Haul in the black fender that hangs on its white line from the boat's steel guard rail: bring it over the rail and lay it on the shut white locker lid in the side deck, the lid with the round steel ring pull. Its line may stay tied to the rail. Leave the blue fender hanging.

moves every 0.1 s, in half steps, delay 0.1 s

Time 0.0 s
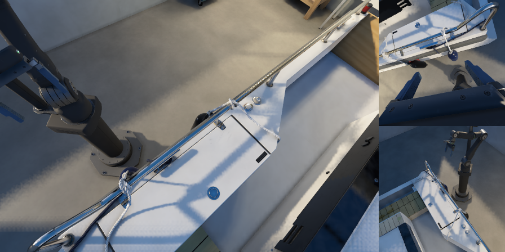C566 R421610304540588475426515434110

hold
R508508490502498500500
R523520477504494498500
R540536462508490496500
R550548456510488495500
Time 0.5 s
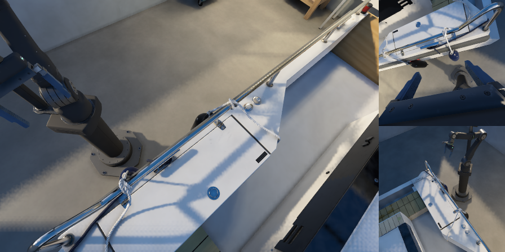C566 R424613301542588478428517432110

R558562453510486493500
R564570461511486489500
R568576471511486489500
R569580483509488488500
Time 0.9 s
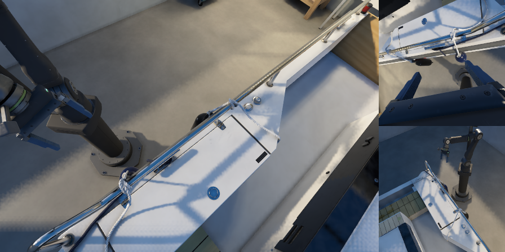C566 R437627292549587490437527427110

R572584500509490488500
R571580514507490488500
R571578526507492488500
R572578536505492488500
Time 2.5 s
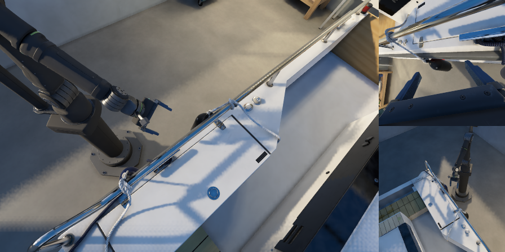C566 R494686333570572499457541419110

R562544575486502491500
R562544575484504491500
R562544575482506491500
R564544577480506491500
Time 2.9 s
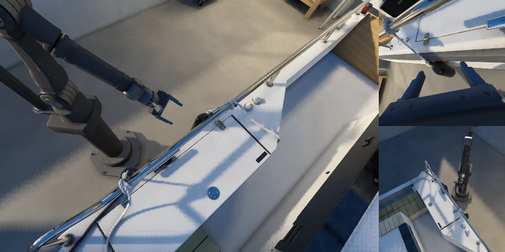C566 R507696348574567490457535417082

R562546575478508491500
R560550573478508491500
R557556571478508491500
R553560567476508491500
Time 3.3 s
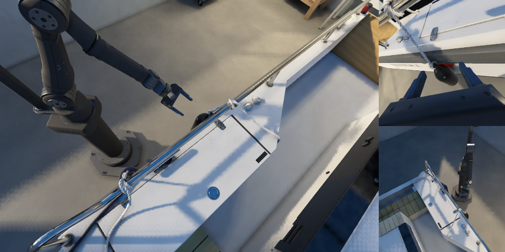C566 R520707364576559475454524415082

R547566562476508493500
R545572560476510493500
R541578552476510495500
R538580542478508495500
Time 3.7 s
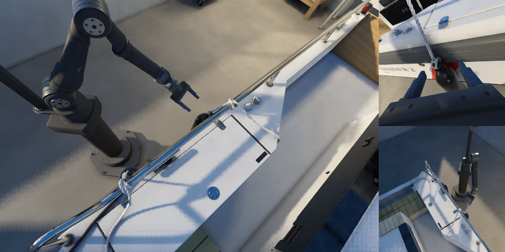C566 R531722377577549460448511415082

R537580528482506495500
R531570514486506497500
R528560499490504500500
R527546489494502500500
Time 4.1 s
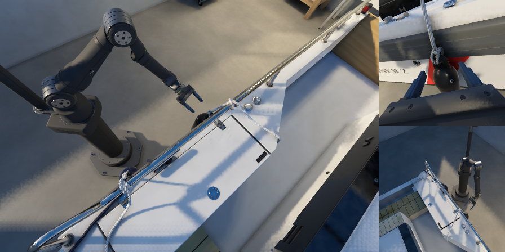C566 R539739382575541449444501417082

R519528489
R508512494
hold
hold
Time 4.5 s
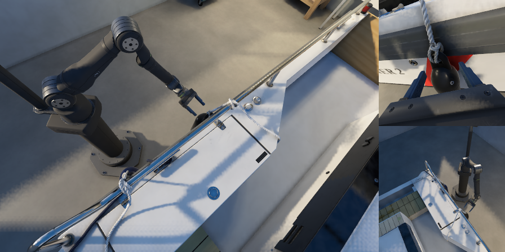C566 R541743381575541448444500417082

R500502500500500500484
R512510493
R527520485
R539528480
R545530476
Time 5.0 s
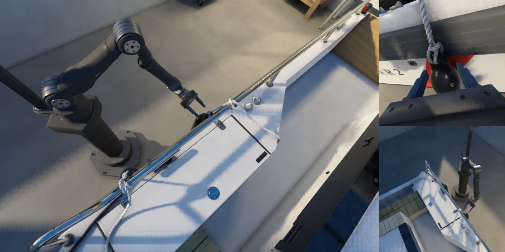C566 R544745379575541448444500417066

R545530474
R539524478
R529516481
R521512485
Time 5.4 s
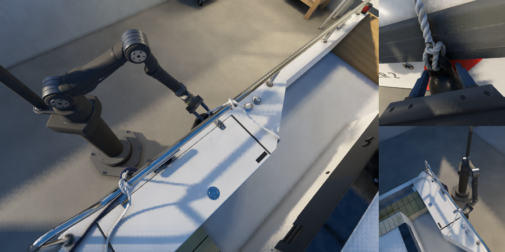C566 R553751374575541448444500417066

R510506493
hold
hold
R498500500500500500487
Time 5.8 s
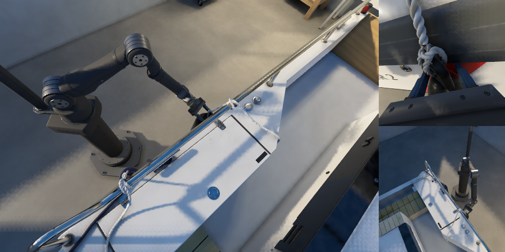C566 R556753372575541449444500417066

R500500500
hold
hold
R500502500500500500489
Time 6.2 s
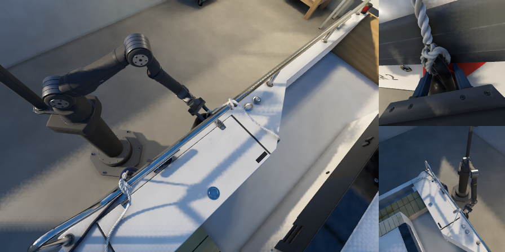C566 R556753372575541449444500417053

hold
R502504496500500500490
R504504496
R508504494500500500488
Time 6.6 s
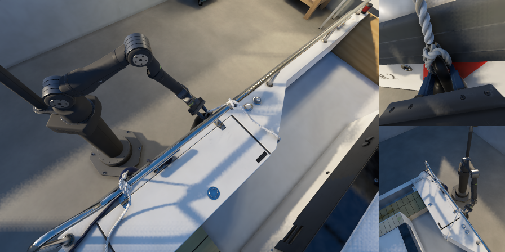C566 R556753372576541449444500417034

R506502496
R508502496500500500497
R508504496
R508506496500502500490
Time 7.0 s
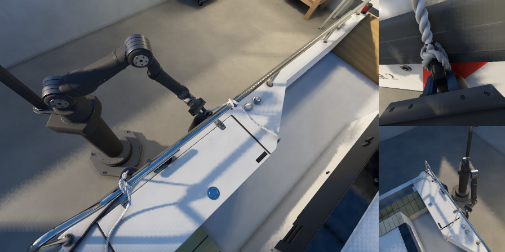C566 R557754372576541449444500417023

R508506496500500500490
R506504494500500500490
hold
hold
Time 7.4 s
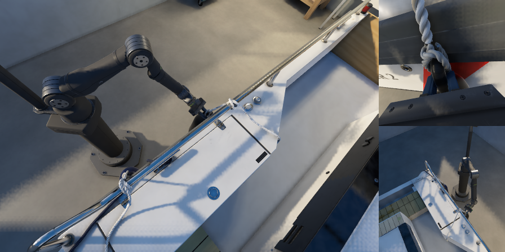C566 R557754372576541449444500417022

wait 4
R498494506496500506500
R487482517493500512500
R476462531489500517500
R474444537487498517500
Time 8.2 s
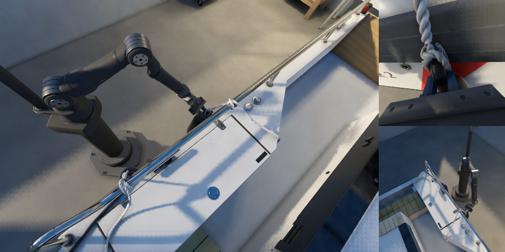C566 R556752374573543448444494417022

R474420537485498523500
R477404529483498527500
R483392519481496529500
R490392507481496529500
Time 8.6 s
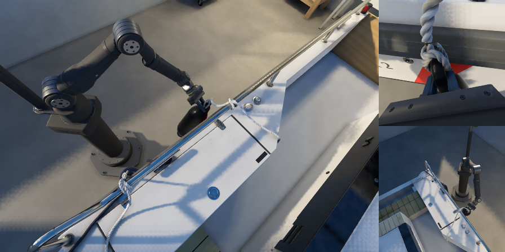C566 R550736381563552443449472418023

R496390498481494529500
R500392492480494531500
R503392482482492531500
R503390476484492533500
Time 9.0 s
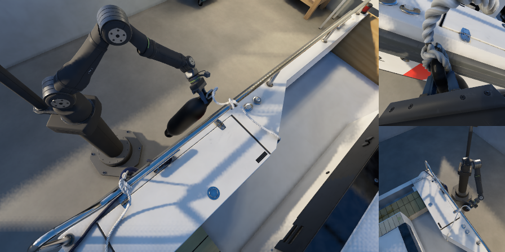C566 R549717380554557438460453421023

R505394470484492533500
R506396468484490535500
R504394466486488535500
R500396466488488535500
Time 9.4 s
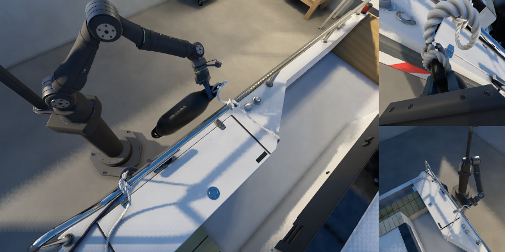C566 R549695375542563435478437425023

R498400462488490535500
R498406462488490535500
R502418462490488532500
R502428460491488530500
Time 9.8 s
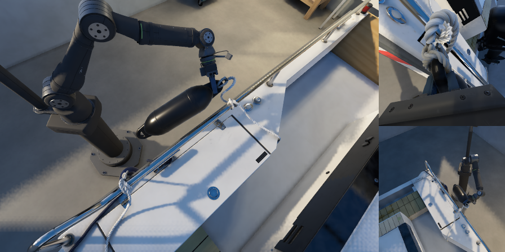C566 R549675367530568433500429429023

R502444464491492526500
R502458468491494522500
R501478482
R498490494496500508500
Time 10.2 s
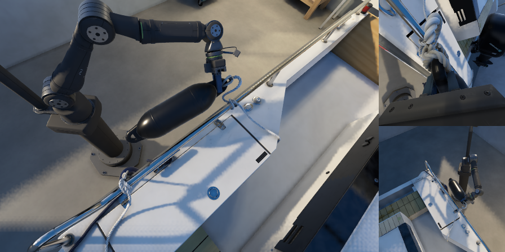C566 R550662359523569431517428433023

R498496500
R498498500494500510500
hold
hold
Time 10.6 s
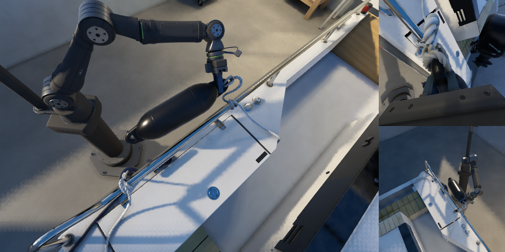C566 R550662359523569431517428433023

R501484486493498514500
R503470470491494522500
R510464450489490527500
R517466439489490529500
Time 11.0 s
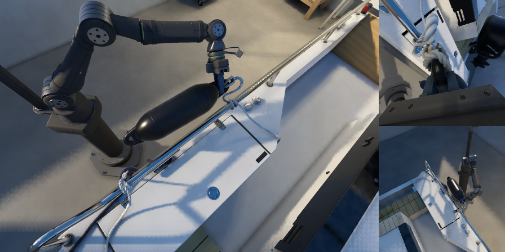C566 R551659355521569431523428435023

R528476419491488528500
R536490414493486524500
R542512412497486522500
R542530420497488520500
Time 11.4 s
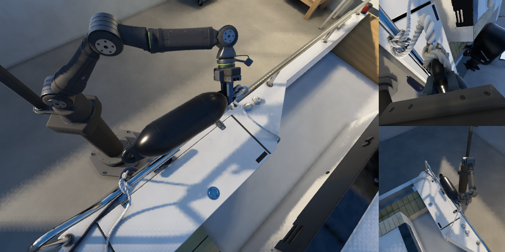C566 R557655339517569430540430441023

R542550426499488518500
R535562438501490516500
R528576451501494514500
R524588459503496514500
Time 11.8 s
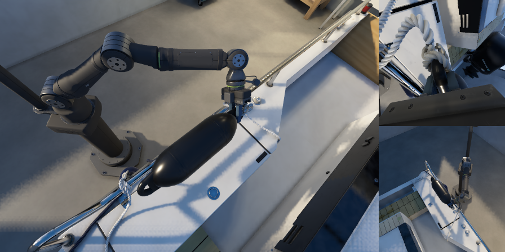C566 R567667323517574435552437442023

R519590471503496514500
R513588475503498516500
R509578484501500516500
R507568486499498514500
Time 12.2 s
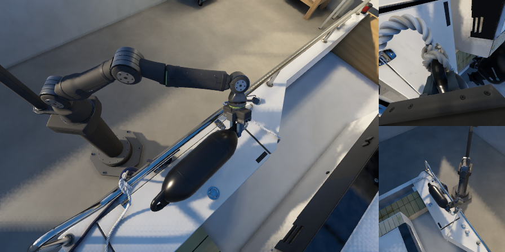C566 R571685317515580442556444439023

R503556488495498512500
R500544490495500512500
R500534494493500514500
R498524494
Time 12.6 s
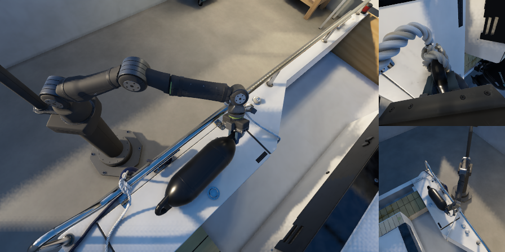C566 R573698315513583445559449437023

R498514498494500508500
R498504498
hold
hold
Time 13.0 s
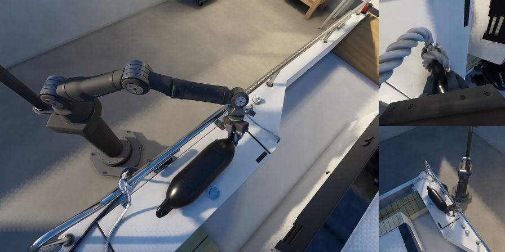C566 R573701314510582444562450439023

R500496500496500506500
hold
R498498500
hold
R498502498498502500540
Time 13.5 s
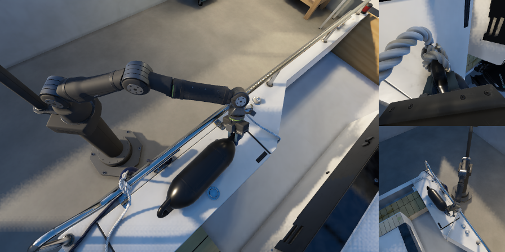C566 R574701314510582444562451439022

R498500498498502500540
R498504498498502502540
R498502500498500502540
R500500500500500500540
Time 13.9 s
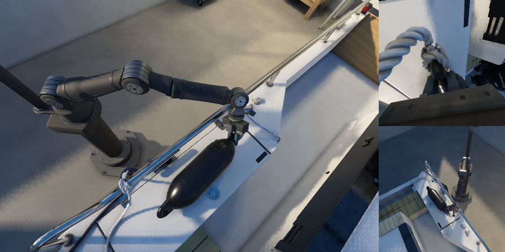C566 R573701314511582444562450439022

R500500500500502500536
hold
hold
hold
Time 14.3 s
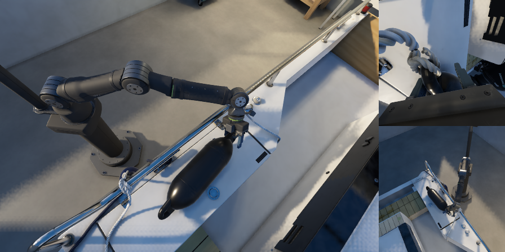C566 R573702314510582444562450439071

hold
hold
R498490508
R495474518502500498500
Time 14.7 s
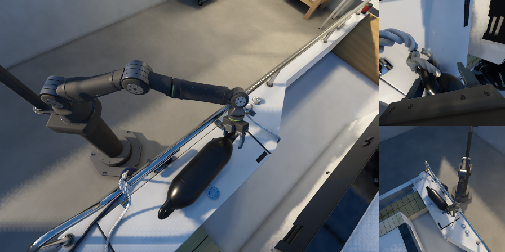C566 R573701314510582444561450439076

R493452528500500496500
R488438533498498498500
R486426539494494496500
R484418539490492494500
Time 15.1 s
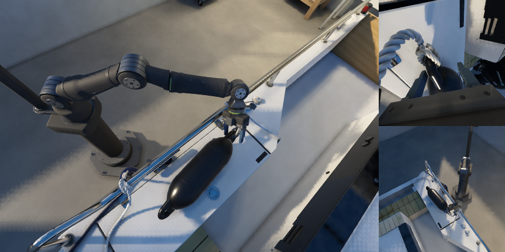C566 R572692319512582444561449439076

R480412537487490489500
R479412529485486487500
R479420521485484485500
R481432513485484485500
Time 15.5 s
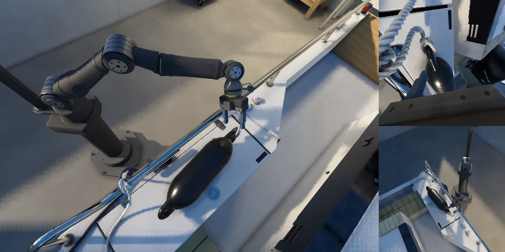C566 R568674327523575438561439449076

R484446509485486487500
R488458505487490489500
R492474502492494494500
hold
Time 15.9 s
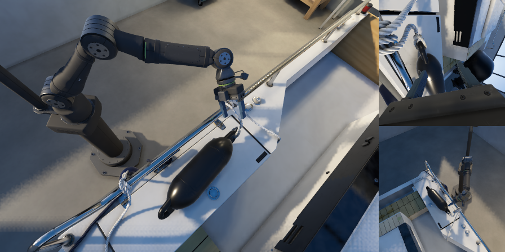C566 R564662329536565433559429463076

hold
hold
hold
hold
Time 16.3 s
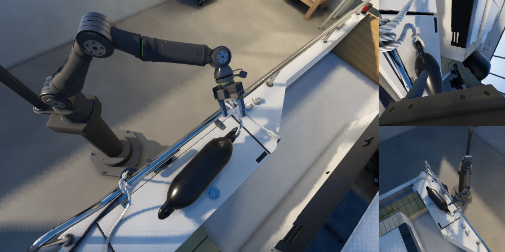C566 R564660329538564433559428464076

hold
hold
hold
hold
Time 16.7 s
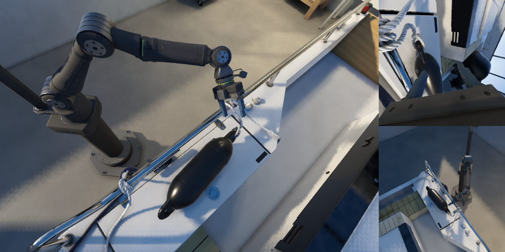C566 R564661329538564433559428464076

hold
hold
hold
hold
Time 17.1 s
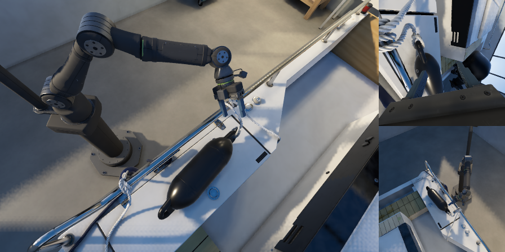C566 R564661329538564433559428464076

done
